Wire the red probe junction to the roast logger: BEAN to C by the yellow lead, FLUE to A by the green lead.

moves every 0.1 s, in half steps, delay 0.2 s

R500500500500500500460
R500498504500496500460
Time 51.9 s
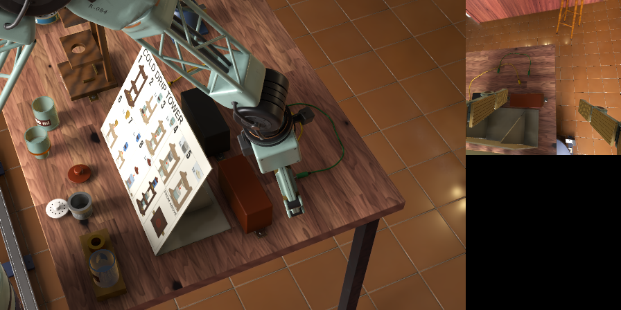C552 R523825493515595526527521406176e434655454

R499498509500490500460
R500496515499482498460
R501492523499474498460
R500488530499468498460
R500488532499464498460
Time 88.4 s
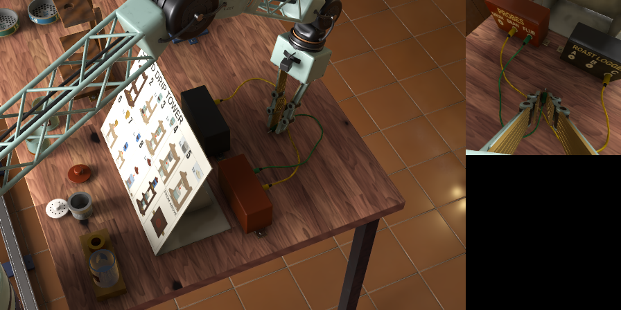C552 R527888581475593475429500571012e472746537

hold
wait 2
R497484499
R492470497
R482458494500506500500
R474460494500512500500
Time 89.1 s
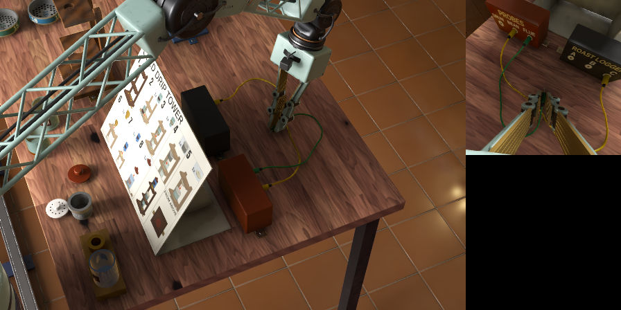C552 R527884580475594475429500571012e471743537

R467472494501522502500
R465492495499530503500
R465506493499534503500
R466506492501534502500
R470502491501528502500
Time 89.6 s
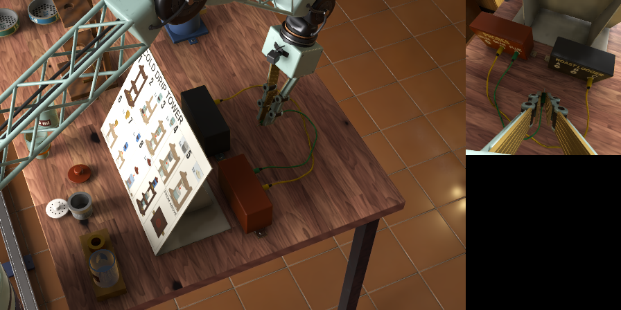C552 R518879579471594480446501584012e469732533

R473502492501520502500
R469504489501510502500
R464500487501504502500
R467500488
R471500488
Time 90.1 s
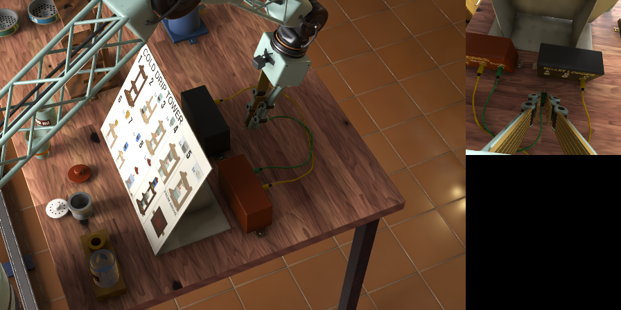C552 R509880576468594486460500592012e467725530

R482500492
R490498496
hold
hold
hold
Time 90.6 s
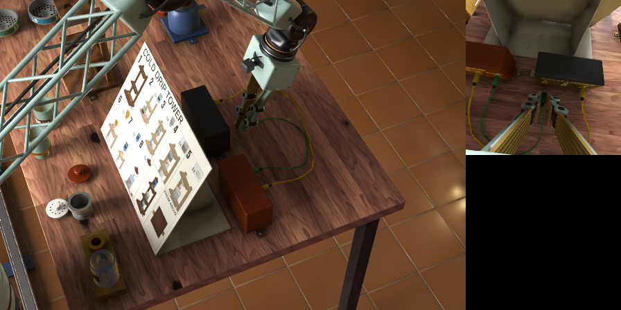C552 R505880574467594486460500592012e465722530

R495500498498500501500
R490500496499500503500
R485500495499500503500
R484500493499500503500
R486500493
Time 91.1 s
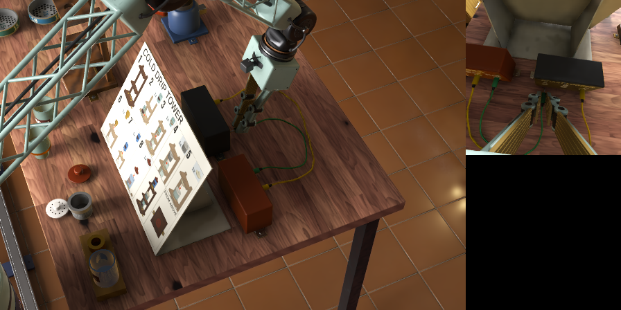C552 R503880573466593485460500592012e465721530

R487500495
R487500495
R485500495
R490500496
hold
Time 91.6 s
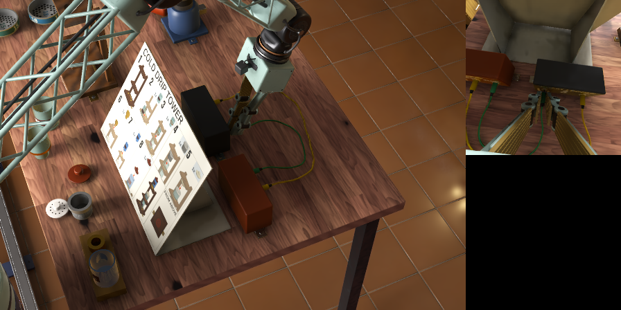C552 R499880572466593485460500592012e464719530

hold
R498500501499500503510
R503500501499500503507
R516504507
R530506514
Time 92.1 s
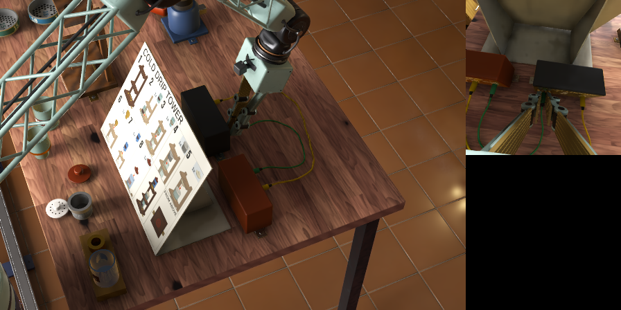C552 R499880572465593485460500592015e464720530

R537510515499500503500
R534510514
R521506509
hold
hold
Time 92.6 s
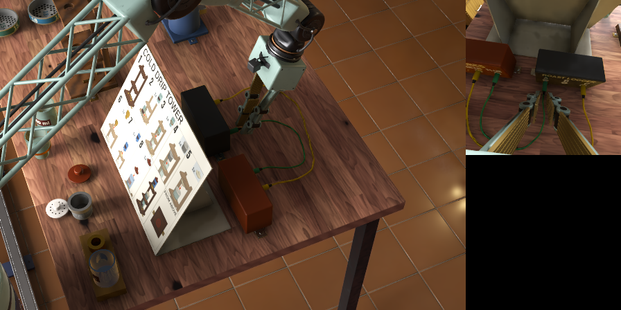C552 R507882575463592484460500592019e468728531

hold
hold
hold
R500500500500500500490
hold
hold
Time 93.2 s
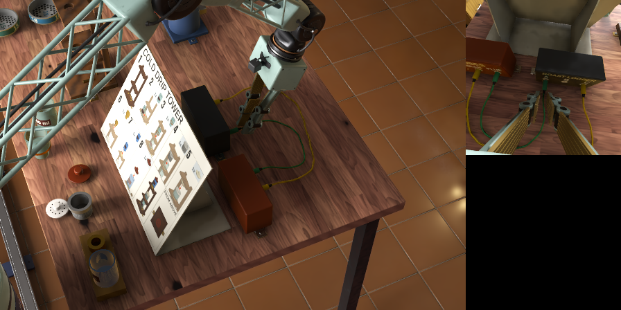C552 R507882575464592484460500592019e468728531

hold
hold
hold
R497500499
R494500496
R490500496
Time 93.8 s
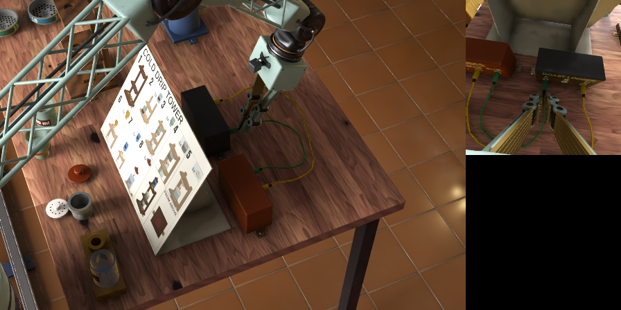C552 R507882575464592484460500592008e468727531

R487500495
R484500493
R482502492
R484502493
hold
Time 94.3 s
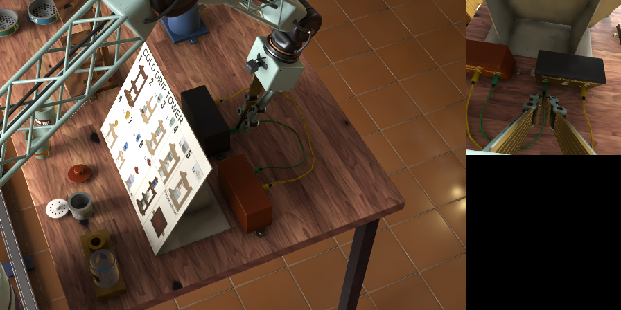C552 R505882574465592485460500592008e467725530

hold
R497502499498500505522
R507498501
R512482504
R511462506
